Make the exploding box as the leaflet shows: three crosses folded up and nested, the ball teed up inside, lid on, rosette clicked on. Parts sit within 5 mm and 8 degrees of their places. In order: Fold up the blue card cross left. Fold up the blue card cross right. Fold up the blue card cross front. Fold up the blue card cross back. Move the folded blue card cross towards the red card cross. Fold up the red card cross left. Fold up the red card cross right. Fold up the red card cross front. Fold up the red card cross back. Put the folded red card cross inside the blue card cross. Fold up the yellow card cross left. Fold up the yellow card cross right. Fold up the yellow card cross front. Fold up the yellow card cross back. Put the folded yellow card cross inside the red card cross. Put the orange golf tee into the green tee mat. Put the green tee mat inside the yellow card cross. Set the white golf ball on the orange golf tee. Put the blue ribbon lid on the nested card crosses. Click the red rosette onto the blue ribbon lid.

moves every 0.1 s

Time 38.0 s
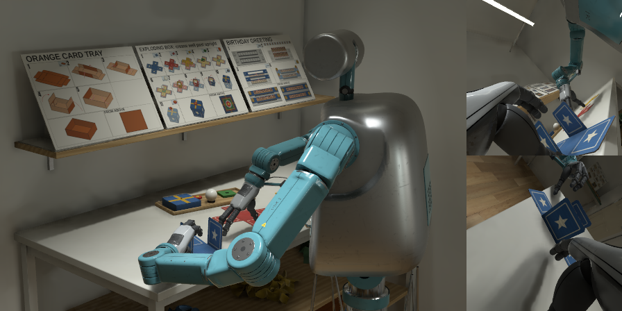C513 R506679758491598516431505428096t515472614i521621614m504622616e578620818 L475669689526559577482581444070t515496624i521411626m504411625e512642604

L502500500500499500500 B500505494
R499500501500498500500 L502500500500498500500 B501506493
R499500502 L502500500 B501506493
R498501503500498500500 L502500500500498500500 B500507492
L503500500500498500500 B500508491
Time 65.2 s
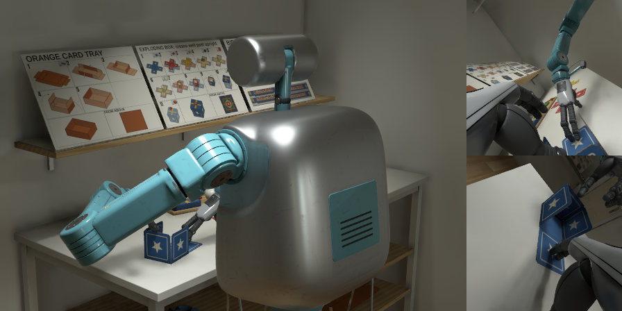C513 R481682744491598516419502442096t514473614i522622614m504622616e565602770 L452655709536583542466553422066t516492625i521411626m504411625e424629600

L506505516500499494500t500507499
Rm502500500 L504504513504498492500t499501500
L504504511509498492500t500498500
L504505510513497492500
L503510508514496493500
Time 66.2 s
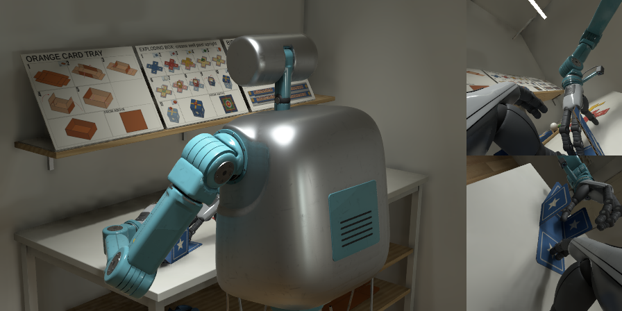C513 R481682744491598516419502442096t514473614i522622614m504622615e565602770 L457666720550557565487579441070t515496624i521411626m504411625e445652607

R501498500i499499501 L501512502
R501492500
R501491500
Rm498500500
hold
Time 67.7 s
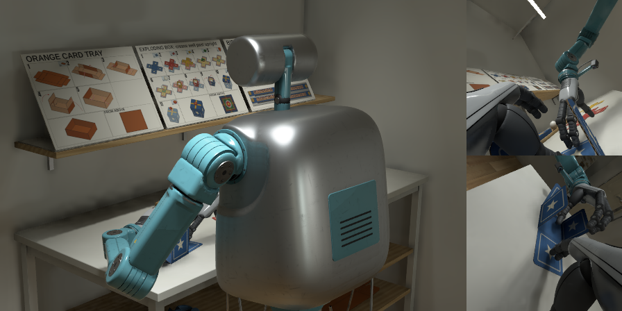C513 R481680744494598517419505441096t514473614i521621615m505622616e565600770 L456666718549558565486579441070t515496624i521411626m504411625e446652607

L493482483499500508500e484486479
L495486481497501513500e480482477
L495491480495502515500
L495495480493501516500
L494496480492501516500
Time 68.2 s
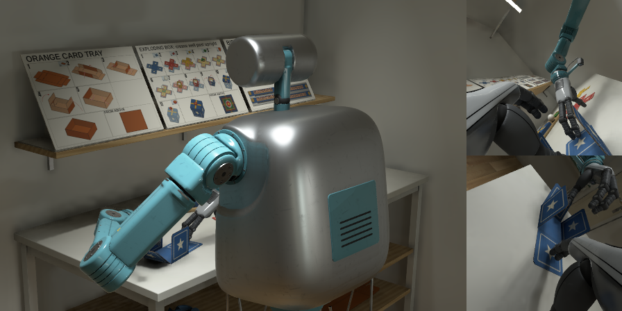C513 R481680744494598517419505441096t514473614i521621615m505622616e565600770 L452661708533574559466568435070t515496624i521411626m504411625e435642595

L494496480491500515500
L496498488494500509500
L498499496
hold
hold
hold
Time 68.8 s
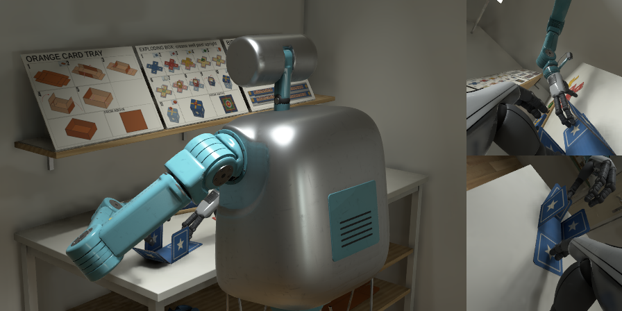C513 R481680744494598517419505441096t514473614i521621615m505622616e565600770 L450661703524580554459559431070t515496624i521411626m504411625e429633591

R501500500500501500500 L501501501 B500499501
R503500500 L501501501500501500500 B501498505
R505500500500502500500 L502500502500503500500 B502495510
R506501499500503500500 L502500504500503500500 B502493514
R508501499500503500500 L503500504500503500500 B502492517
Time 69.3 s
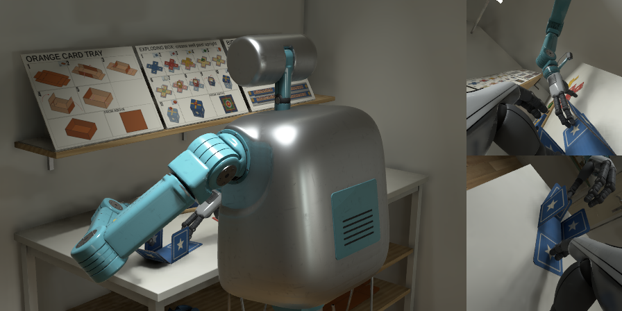C513 R481680744494598517419505441096t514473614i521621615m505622616e564600773 L450661703524580554459559431070t515496624i521411626m504411625e431634591

R509500500500504500500 L504499503500504500500 B502491518
R508499500500504500500 L503499503500504500500 B502492516
R506500500500503500500 L502500504 B502493513
R504500499 L502501502500502500500 B502495509
B501498505
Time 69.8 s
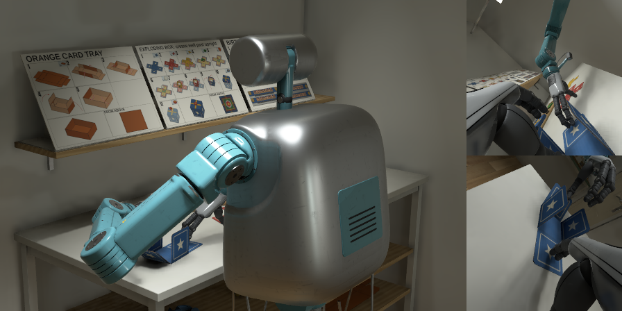C513 R481680744494598517419505441096t514473614i521621615m505622616e562601778 L450661703525580554459559431070t515496624i521411626m504411625e436635592

R501500500
hold
hold
hold
R500497500 L496495494503500498500
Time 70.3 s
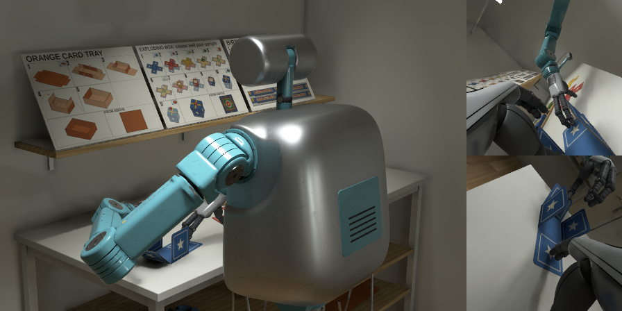C513 R481680744494598517419505441096t514473614i521621615m505622616e562601778 L450660703525580555459560431070t515496624i521411626m504411625e436636592

R500494500 L492491486507500495500
R500491500 L489491480510501492500
R500492501 L487493477512501491500
R499497502 L487498477512500491500
R500503502 L488503479511500492500
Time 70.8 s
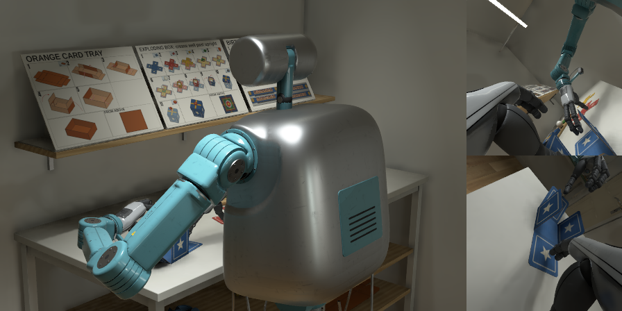C513 R481677745493598517419505441096t514473614i521621615m505622616e563599778 L444656693535566567468576443070t515496624i521411626m504411625e444640584

R500505501 L490505484509500493500
R500505500 L493506489506500495500
L497504494
R500501500 L499501498501501499500
hold
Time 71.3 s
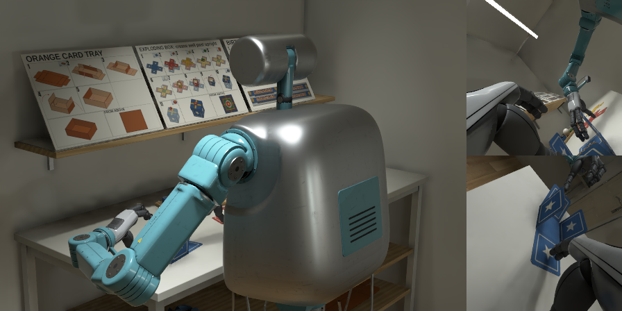C513 R481678745494598517419505441096t514473614i521621615m505622616e563600778 L441658688540555573474583451070t515496624i521411626m504411625e449644583

L500500500500500500500
hold
R500501500 L501501501
R500506500499500500500 L502502504499500501500
R499512500 L503503507
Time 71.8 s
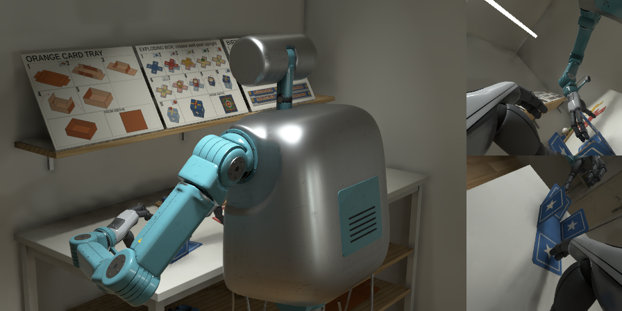C513 R481680745494598517419505441096t514473614i521621615m505622616e563601778 L442658689539556573473583450070t515496624i521411626m504411625e449644583

R499513500 L503503507499500501500e497499502
R500510500 L503503505
R501508500i501501499 L503500505499500501500
L504498507498500501500
L504497509496500502500
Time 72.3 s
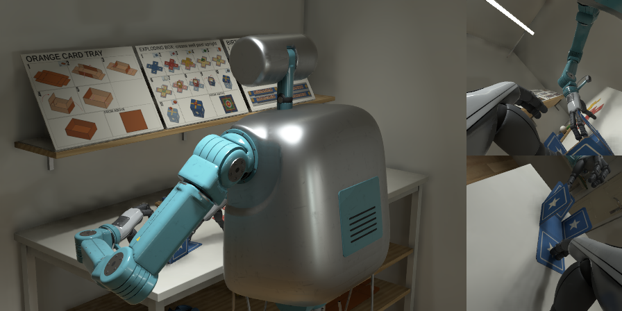C513 R481682745491598515419502441096t514473614i521621614m504622615e563603778 L444659693538559571471580448070t515496624i521411626m504411625e447643585

Rm500500501 L504495511493500502500
R501505500 L506493516489500503500
Ri501500500 L508491520486500503500
L509491523485500502500
L509494523485501501500
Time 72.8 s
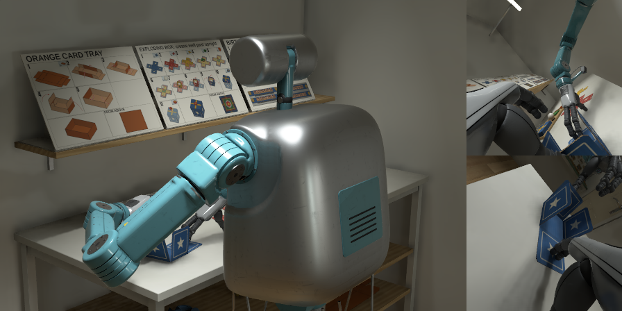C513 R481683745491598515419502441096t514473614i521622614m504622615e563603778 L448656702535576555467565431070t515496624i521411626m504411625e437636590

L510496523486501501500
Ri501500501 L509498523487500500500e482484527
L508500521490500499500
L507502518495501497500
Rm500500502 L505503514500500494500
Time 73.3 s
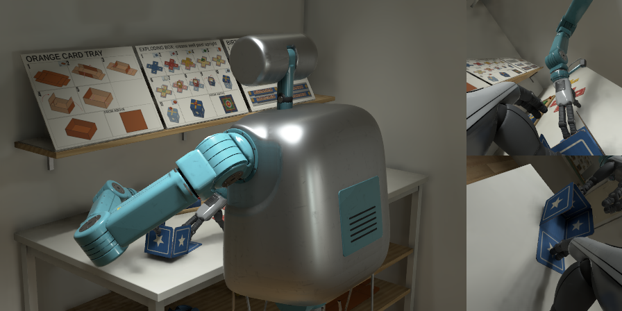C513 R481682745491598515419502441096t514473614i521622614m504622615e563603777 L453656712538583540467553422071t515497624i521411626m504411625e430631604

Ri501499500 L504504512504498492500t499499500
L504506512509498491500
Rm500500501 L505508512513497492500
R501506501501500496500 L506516511515497492500t498496501
Ri501500500 L506522510515496492500t498495501
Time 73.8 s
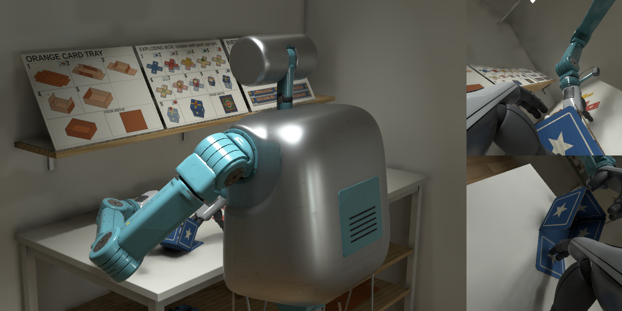C513 R481682745491598515419502441096t514473614i521621614m502623616e563603777 L455658717547569556480570431074t515500624i521411626m504411625e438640606

L505524509514496493500t498494501
Rm503499501 L504523506511497495500t499493501
L504523506507499497500t500492501
R501504499i501500500m504499501 L504521507504499498500t500491501
R501498499i502502499 L505514507t501489501
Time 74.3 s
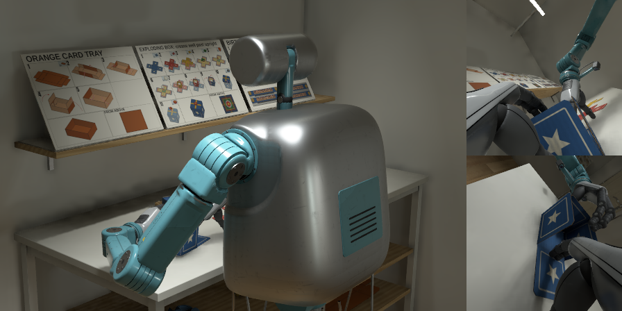C513 R481682745492598515419502442096t514473614i519616616m505622616e563602778 L455668719548559564486578439076t513502624i521411626m504411625e449651609

R501493498i503505498m502500500 Lt502487501
R499493497i504508497m499500499 L504502504t502486501
Ri503509496 Lt502491501
R500499500i500501499 Lt501502500
Lt500506500
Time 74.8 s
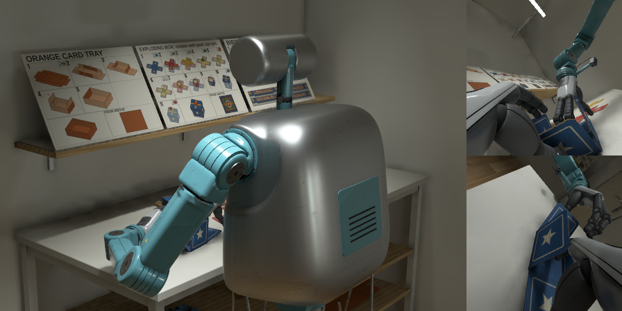C513 R481680745494598516419505441096t515473614i522622613m504621615e562601778 L457669721549558565487579440065t515491625i521411626m504411625e451652611

Ri499498501 Lt500506499
R500500500
hold
hold
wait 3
L499519501500503501500e501501510
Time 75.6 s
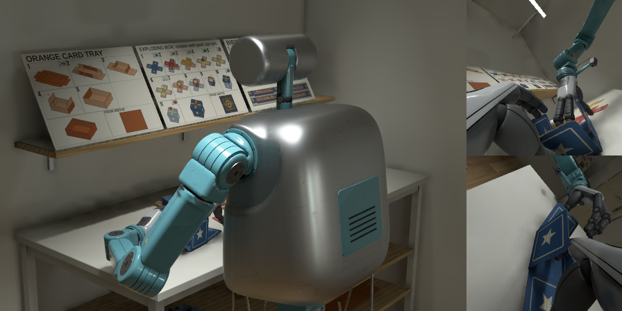C513 R481680745494598516419505441096t514473614i522621614m504621615e562601778 L457670721549558565486579440070t515495624i521411626m504411625e451652611

L500536503500506503500e504503520
L505534506499505508500e503502519
L511531509496503514500t498511501e502500511
L516530514494501516500t496523501e501500510
L519530518493501517500t494534502
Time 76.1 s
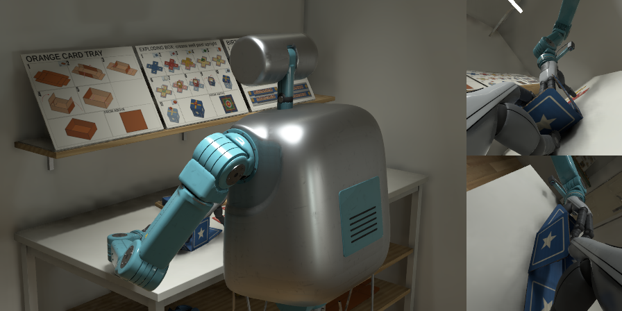C513 R482680745495598517419506441096t514473614i522621614m504617617e562601778 L459679725541569560468572438038t520465621i520413626m504411625e450651617

Rm500503499 L521526520491501518500t493544501
R498501501500500500500m501508497 L498501501500500498500t491543503i501504500m500508500
Rm502514495 Lt490549501i501500499m500508500
Rm501511495 Lt492547497
R499499499500499500500m500503499 Lt491545495m500502500
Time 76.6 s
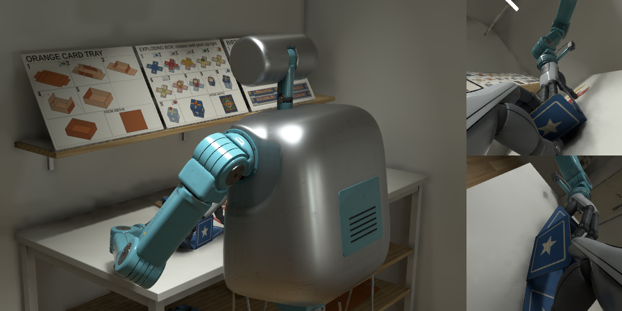C513 R482680745495598517419506442096t515474614i522621614m504623615e563601778 L460676727541569559467572439041t517478624i521422625m504420625e449650618

Rm500502499 Li501497500
Lt492540494i501496501
Rm501501499 Lt492537495i500495501
Rm501501499 Lt493535495i500494501
Rm501501499 Lt493532496
Lt494529497i500493501
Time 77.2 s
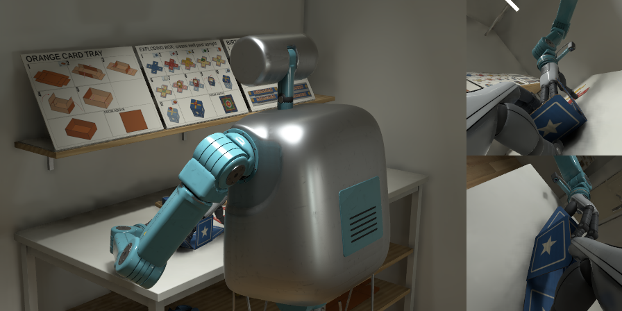C513 R482680745495598516419505442096t514473614i522621614m504621616e563601778 L460677727541569559468572439042t517478623i521421625m504419625e449650618

Lt494527498
Lt494524498
Lt495523498i501494500
Rm501504498
R499499499 L497509496
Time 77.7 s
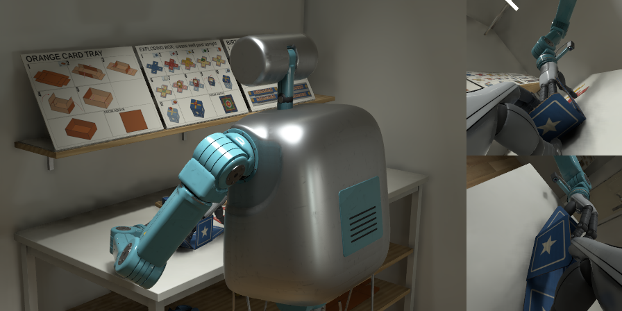C513 R482680746495598517419505442096t514473614i522621614m504620616e563601778 L460677726540570559467571438042t517477621i521419626m504419625e449650618

R500499502 L494503491
R503499506 L490495484t496522500
R506499511m501500500 L486482477i500501500
R509498515500501500500m500498501 L486471476499500502500t499514500i499504500
R511497518500502500500 L492466486494500507500t501500501e473474481
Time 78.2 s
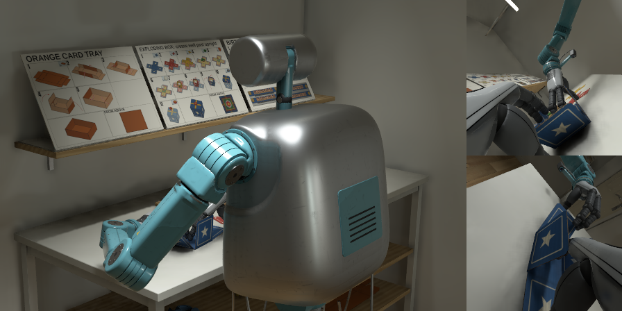C513 R484680750495598516419505442096t514473614i522621614m505623614e566600778 L454670718539572558466570437065t512498621i521416626m504419625e444647608

R513497521 L498469498489500511500t502491503e467465493
R515498523500501500500 L504475508487500512500t502490503
R515499522501501500500 L508481513487500512500
R514500520501502500500 L509485516486499513500t501496501
R513500519 L510488516486499513500t501498500
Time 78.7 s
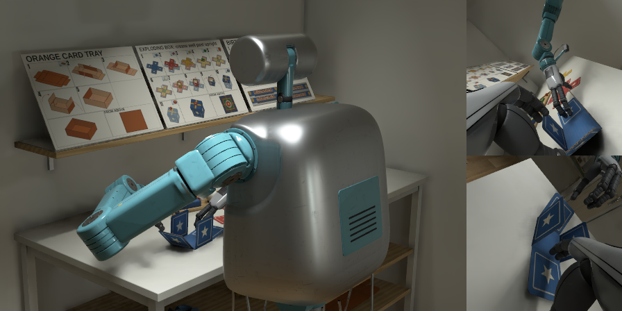C513 R492678761495598517417506444096t514473614i522621614m505622615e576597778 L456658721520590539453544423055t514489624i521418626m504419625e429629614

R512500517500501500500 L510491517486499513500
R510500514 L510495517486499513500
R508500511 L510500517487499513500
R507500510500501500500 L510504517487500513500
R506500508 L510506515488500512500
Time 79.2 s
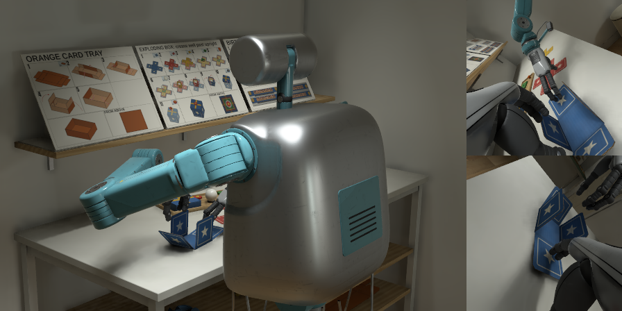C513 R497678768495598517417505445096t514473614i522621614m505622615e582597778 L460656728498598518448514416053t515487624i521418626m504419625e428619634

R504500506 L508506512491499509500
L504504506495499505500
R500500500
hold
hold
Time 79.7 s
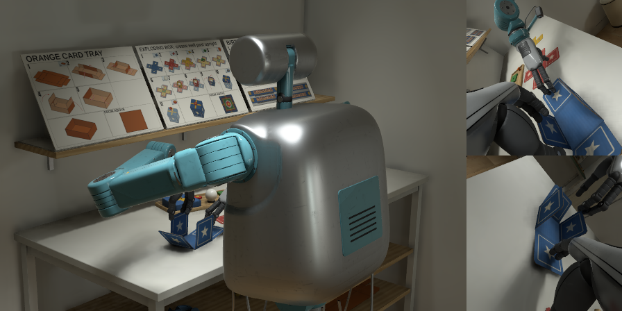C513 R498678770495598517416505446096t514473614i522621614m505622615e583597777 L462658732486599507448498415053t515487624i521418626m504419625e430617642

R501508501 L501507501500501499500t500504500i500497500m500496500
R502515501500501500500 L500515502t500506500i500494500m500493500
R501515501e496504500 L498518503501501499500
R501511501e495500501 L495517505501500499500
Rm499500501e495500501 L490511507
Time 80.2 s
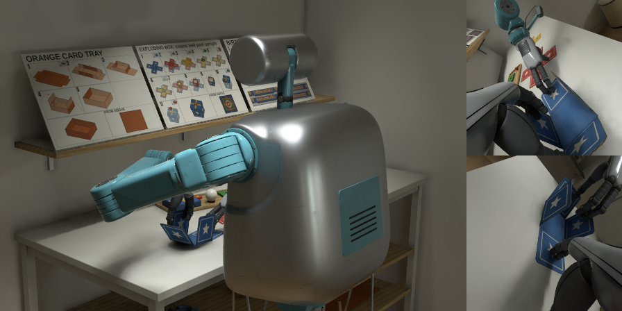C513 R499682770493598517416504446096t514473614i521622614m505622615e582598777 L461665733488599507447500415065t515493624i521413626m504413625e431620642

L485505509500500499500t500501500
L485501509
L489501507
Rm499499502 L494500504
hold
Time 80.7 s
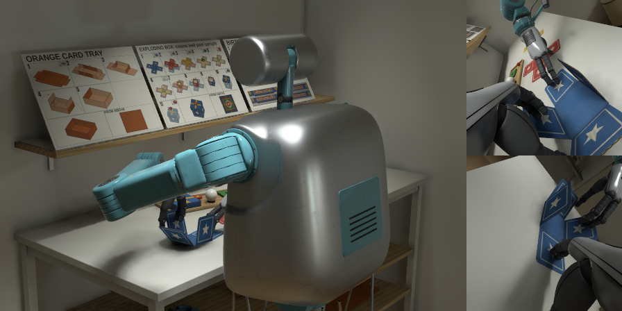C513 R499682770492598516416502446096t514473614i521622614m504622615e583598777 L455666737489599507447500415066t515494624i521413626m504413625e432620644

hold
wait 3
L498501501
hold
hold
hold
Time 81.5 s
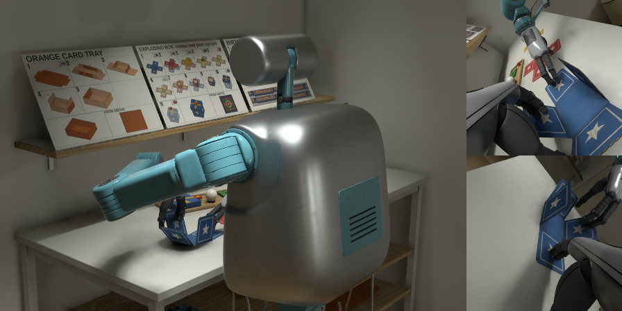C513 R499682770492598516416502446096t514473614i521621614m504622615e583598777 L455666737489599508447500415066t515494624i521413626m504413625e432620644

L506494497t500502500i500498500m500498500
L513488493501500499500
L515482489506501496500
L514479487510501491500e491503475
Ri501499501m499499502 L509480487513501488500
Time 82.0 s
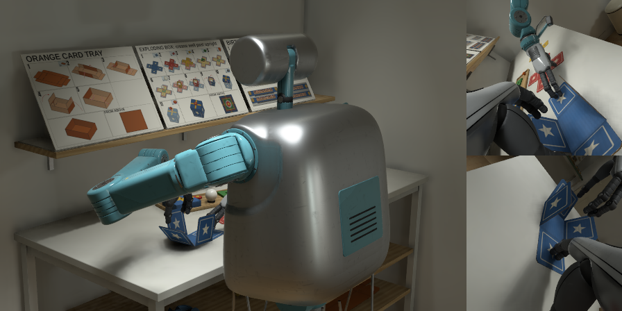C513 R499682770492598516416502446096t514473614i521621614m504622615e583598777 L461659733495599516446511416069t515495624i521411626m504411625e429620638

L504483488514501488500
L500487487514502488500
R500507501 L496490486514502488500
L492494484514502487500
R501507501m499499501 L490497483514502487500
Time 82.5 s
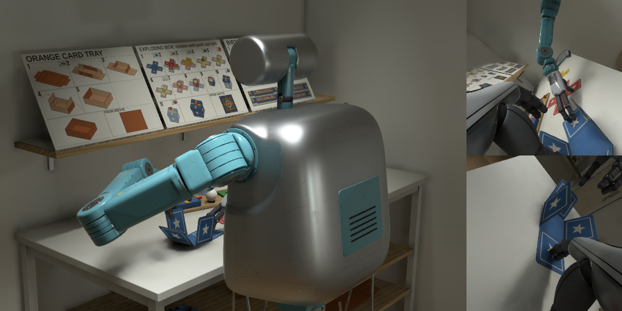C513 R499682770492598516416502446096t514473614i521621615m504622616e583598777 L462651726518590540450544425070t515495624i521411626m504411625e428627620

L489499485514501488500
L490502488514501488500
L492506492513501488500
Ri501500500m500498501 L495508496513501489500
L498506499508501493500
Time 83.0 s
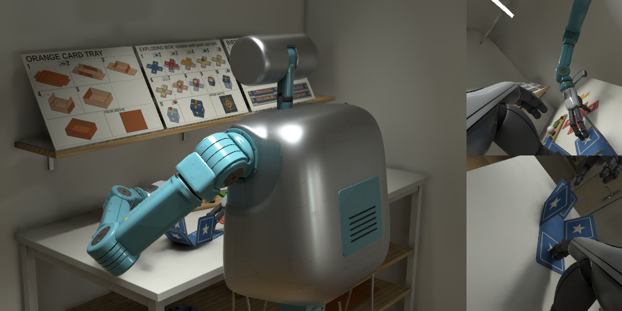C513 R499682770492598516416502446096t514473614i521621614m504622615e583598777 L458651721537570560462571441070t515495624i521411626m504411625e437640609

hold
hold
L500501501500500500500
Ri500500501
L499501500
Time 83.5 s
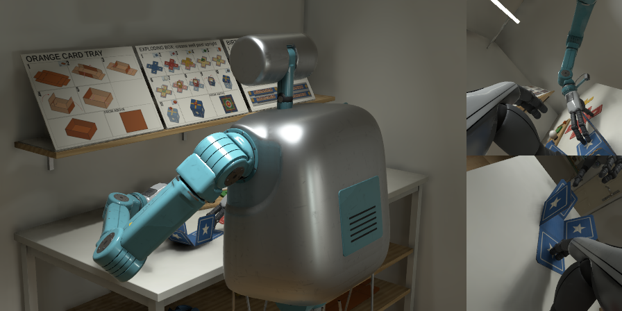C513 R499682770492598516416502446096t514473614i521622614m504623615e583598777 L458652721539568562463573443070t515495624i521411626m504411625e439642609

Ri500499500m501497502 L499501500
L499506501501500499500
R501506502 L500510501502499498500
L501509502
L501505504
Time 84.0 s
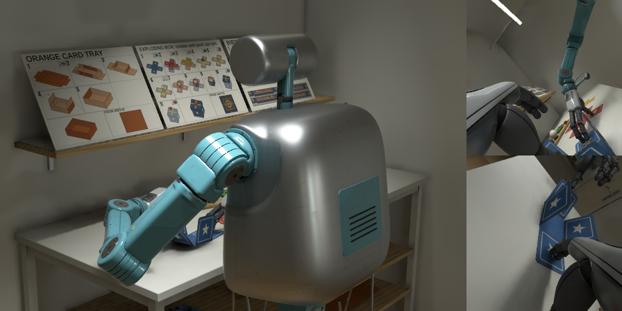C513 R498682770492598516416502446096t514473614i521621614m504622615e583598777 L459655721540566564465575444070t515495624i521411626m504411625e441644609

L502501506499500500500
Rm500497502 L503499507499500501500
L503501506499500501500
L503503505498500500500
Ri500499501 L503503509495500500500
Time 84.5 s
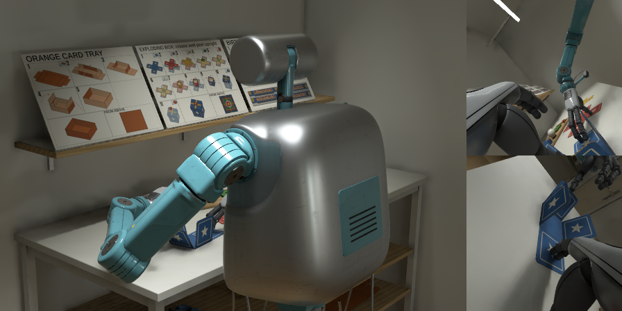C513 R498682770492598517416502446096t514473614i521621614m504622615e583598777 L460656724539568562465573442070t515495624i521411626m504411625e441644611

L505501514492500500500
Rm500496502 L508498519489501500500e483481521
L510496522486501501500e481475527
L511496523486501502500e485476531
L511498522487501501500e491480531
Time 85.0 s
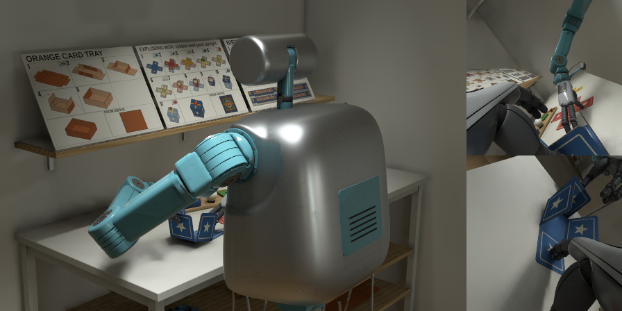C513 R498682770492598516416502446096t514473614i521621614m504622615e583598777 L466655734539581544462557428070t515496624i521411626m504411625e434634624

L509501520490501499500e497487527
L507502518494500498500
L506503515500499495500
L505504513504498492500
L504505511509498491500
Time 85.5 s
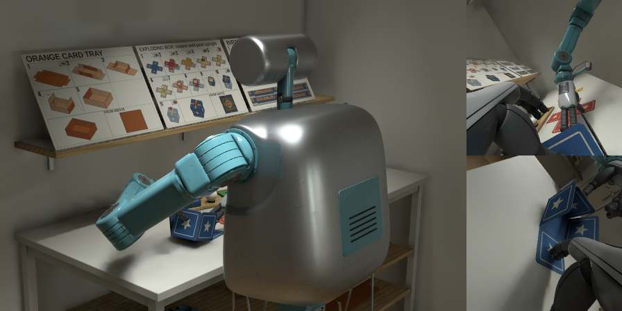C513 R498682770492598516416502446096t514473614i521621614m504622615e583598777 L470656742546579542468558425070t515496624i521411626m504411625e436633634

L505506511512497491500
L504511509513496492500
Rm500496503 L503515507513496492500
L502519505512497493500
R502505502 L502521505509498495500
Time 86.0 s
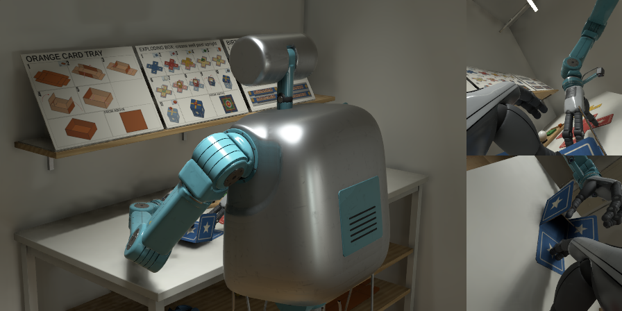C513 R498682770492598516416502446096t514473614i521621614m504622615e583598777 L472661746553561559481576438070t515496624i521411626m504411625e451648635

R502499502 L502521504
R502493502 L502519504501499499500
R501492501 L501512502t501500500
Rm500500499
Ri500501500m500502498 Lt500502500
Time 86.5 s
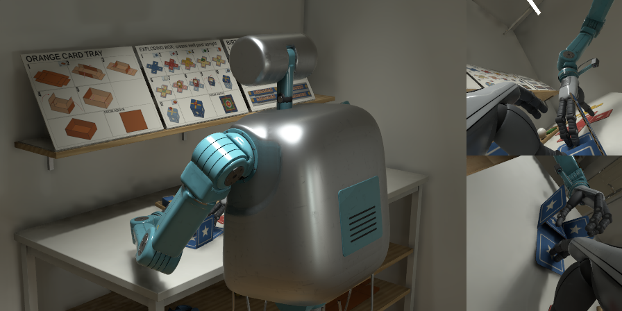C513 R499680770495598517416505446096t515473614i521621615m504619617e583597778 L473668748553557562484579441067t515493624i521411626m504411625e458651637

Rm500503498 Lt500503500
Lt500504500
Lt500505500
hold
Lt500506500
hold
Lt500507500
hold
Lt499507499
Lt499508499
hold
L500501499t499508499
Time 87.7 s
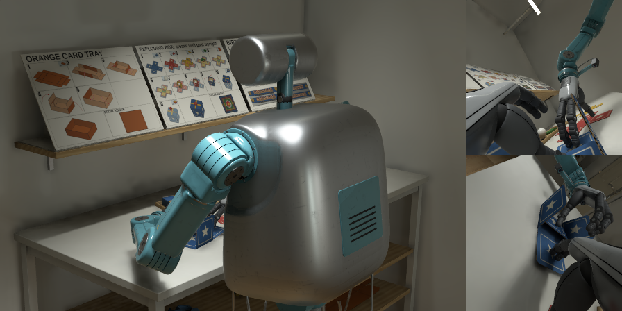C513 R499680770495598518416505446096t515474614i521622615m504621616e583597778 L473668748553557562484579441068t515494625i521411626m504411625e457650637

L497495494501500501500
L494488487501501503500t499508499
L492484483499501508500t500501500e478493480
L493486482497502513500t501496500e472488478
L495491482496502516500t501495500e472485479
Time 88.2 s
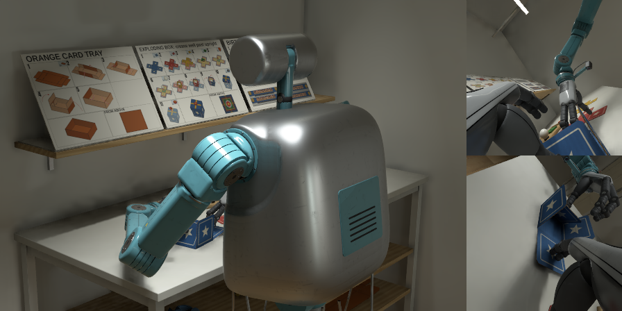C513 R499680770495598518416505446096t515474614i521622615m504621616e583597778 L469663741547564561474576440074t515500624i521411626m504411625e449648629

L495496482495501516500
L493496481493500516500t500498500
L493496481492500515500
L495497488495500509500
L498499496498501503500
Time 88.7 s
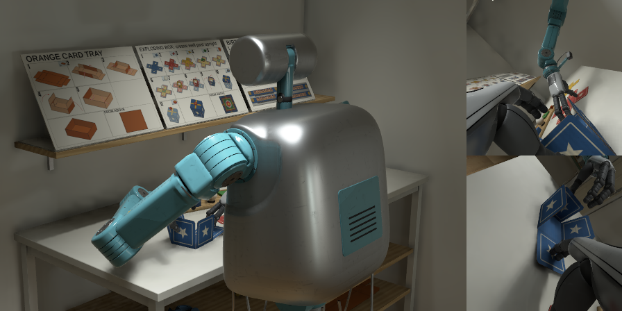C513 R499680770495598518416505446096t515474614i521622615m504621616e583597778 L465661732528580552455559433070t515496624i521411626m504411625e436638621

hold
L500500501500500500500
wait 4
L501500500
hold
hold
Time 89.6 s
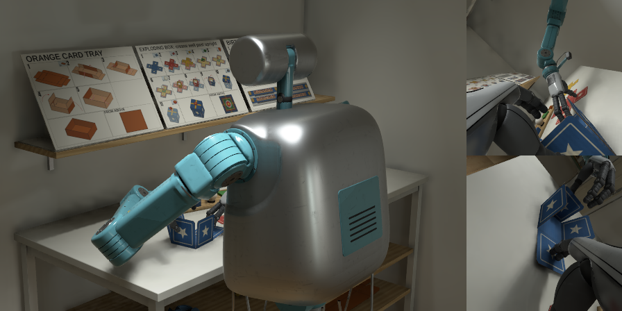C513 R499680770495598518416505446096t515474614i521622615m504621616e583597778 L466661732528581552455559433070t515496624i521411626m504411625e436638621

hold
L500500499
R500500498 L500500498 B500498501
R499500496500501500500 L499500497500501500500 B501495503
R499500495 L498500496 B501493504
R499501494499501500500 L497500495 B501491504
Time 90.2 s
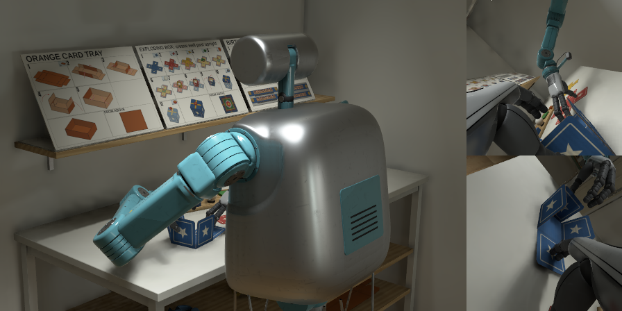C513 R499680770495598517416505446096t515474614i521622615m504621616e583597779 L466661732528581552455559433070t515496624i521411626m504411625e437638621

R499500493 L497500493500501500500 B502489505
R499500491500501500500 L498500493500502500500 B502488506
R499500491 L497500493 B502487506
R499500490500502500500 L497500491500501500500 B502486507
R499500489 L497500491500502500500 B502485507
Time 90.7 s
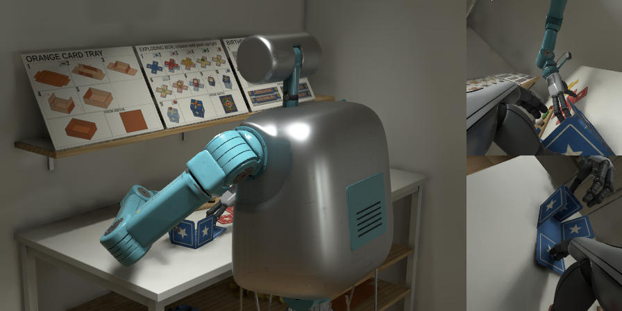C513 R499680770495598517416505447096t515474614i521622615m504621616e583597786 L466661731528581552455559433070t515496624i521411626m504411625e441638621

R499501489500501500500 L496501492 B502485507
R499500490500501500500 L496501492500501500500 B503486507
R498500490500502500500 L497500492500501500500 B503487507
R498500491 L497500492500502500500 B502488506
R499500492500501500500 L498500493 B501489505
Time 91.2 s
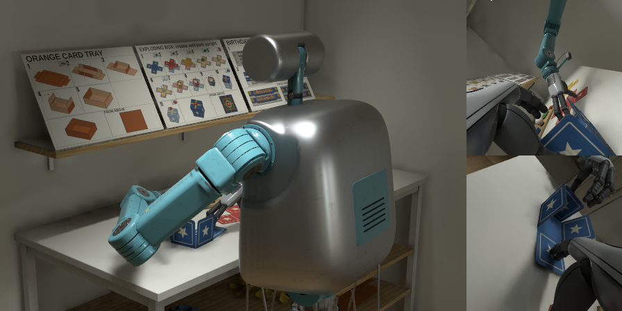C513 R499680770495598517416505446096t515474614i521622615m504621616e582598794 L466661732528581552454559433070t515496624i521411626m504411625e446638621

R499500493 L498500494 B501491504
R499500494 L498500496500501500500 B501493504
R500500496500501500500 L498500497 B501495503
R500500498
hold
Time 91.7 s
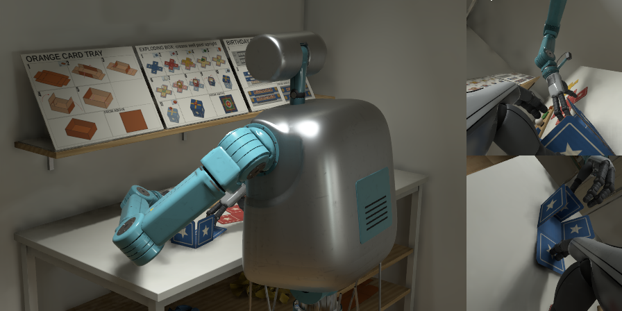C513 R499680770495598517416505447096t515474614i521622615m504621616e581599798 L466661732528581552454559433070t515496624i521411626m504411625e448638622

hold
hold
L500500500
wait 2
R498495499494496504500t500504503i500492505m500495504 L496499494498500502500t500505500i500495499m500495500
R496490498488493508500t500510506i500486508m500489507 L491497486496499503500t500510500i500489499m500489500
